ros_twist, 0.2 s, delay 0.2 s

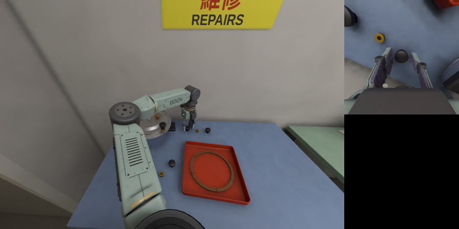R 788 -132 33, 0 0 -100, -46 89 0, 46. Base. Camera 242 -4 561, 79 -4 -61, -5 -100 0

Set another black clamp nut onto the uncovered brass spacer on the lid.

twist: {linear: {x: 0.000, y: 0.000, z: -0.002}, angular: {x: 0.00, y: 0.00, z: 0.00}}
gripper: {position: 0.023}
cmd_vel: {linear: {x: 0.000, y: 0.000}, angular: {z: 0.00}}
